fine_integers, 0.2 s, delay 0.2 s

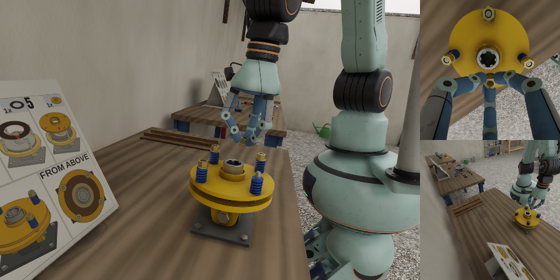R 263 320 1016, 5 0 -100, -96 -28 -5, 12, tips 0 -14 146, 13 7 146, -12 7 146. Base. Camera 230 812 1145, 20 -94 -28, -97 -24 11
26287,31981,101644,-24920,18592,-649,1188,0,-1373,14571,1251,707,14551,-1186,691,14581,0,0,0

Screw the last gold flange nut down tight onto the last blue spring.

22736,36399,102063,-28705,13210,-578,0,0,-418,14089,61,33,13859,70,-26,13863,-2,-2,-1
